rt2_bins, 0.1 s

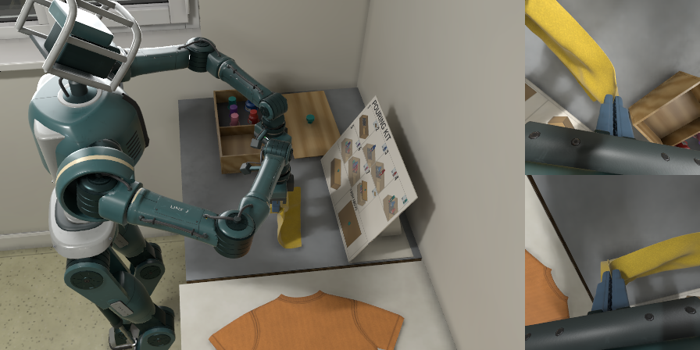R 483 -109 151, 0 0 -100, 18 98 0, 2. L 511 66 155, 0 0 -100, -51 86 0, 2. Base. Camera 206 -1177 1421, 15 68 -72, 98 -20 1

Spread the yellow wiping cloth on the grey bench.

0 116 129 116 128 128 128 249 115 129 116 128 128 128 245 128 128 128
